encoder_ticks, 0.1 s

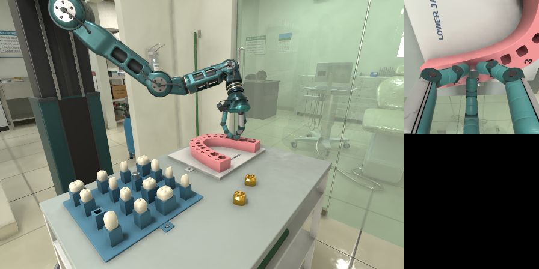R joints -44 43 63 -40 -97 -106, 507 320 59, 0 1 -100, -79 61 0, 12, tips 0 -13 152, 15 9 153, -12 7 152. Torso joints 688. Base. Camera 875 -358 321, -58 75 -32, 79 61 -2
1545,2535,2769,1597,943,837,12,0,-13,152,15,9,153,-12,7,152,688,0,0,2048

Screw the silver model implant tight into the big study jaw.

1545,2628,2577,1593,828,1124,0,0,-6,148,4,3,147,-3,2,147,688,0,0,2048
